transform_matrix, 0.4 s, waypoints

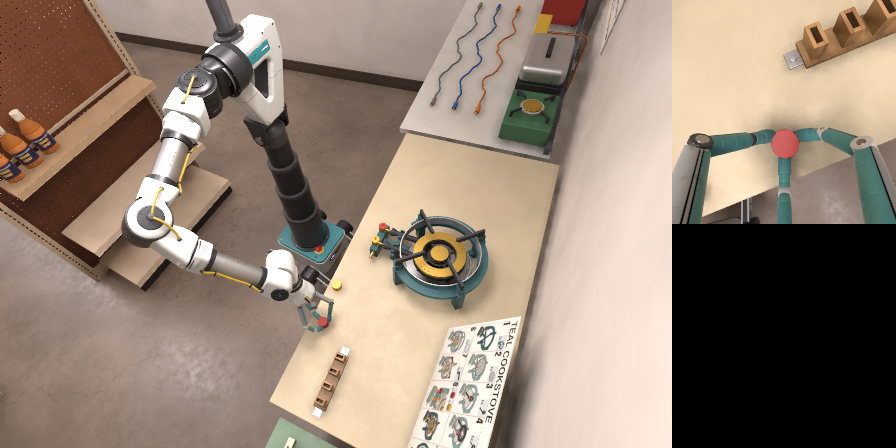R 461 -435 17, 34 -3 -94, -67 -71 -21, 25, tips 0 -18 198, 17 12 199, -16 10 198. Base. Camera 887 -695 1222, -41 41 -82, 83 54 -14
matrix: 0.663 -0.669 0.335 0.461 -0.702 -0.712 -0.033 -0.435 0.261 -0.213 -0.942 0.017; gripper: 0.025; thumb: 0.000 -0.018 0.198; index: 0.017 0.012 0.199; middle: -0.016 0.010 0.198
base: 0.000 0.000 0.000

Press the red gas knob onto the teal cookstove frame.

matrix: 0.661 -0.670 0.338 0.461 -0.704 -0.710 -0.032 -0.426 0.262 -0.216 -0.941 0.060; gripper: 0.010; thumb: 0.000 0.001 0.192; index: -0.009 -0.007 0.187; middle: 0.010 -0.005 0.187
